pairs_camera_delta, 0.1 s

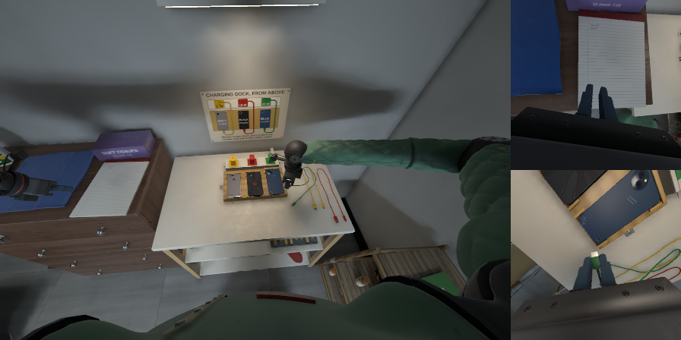R 148 66 848, -2 64 77, 31 -73 61, 15. L -668 66 649, 8 20 98, 99 12 -11, 13. Base. Head -6 50. Camera 1610, 0 -64 -77

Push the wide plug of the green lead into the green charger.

R: position x=-4 y=-20 z=+1 rotation rx=-2.6 ry=+13.5 rz=+7.6 grip=-9 | L: position x=+0 y=+0 z=+0 | base forward=+0 left=+0 turn_left=+0.0
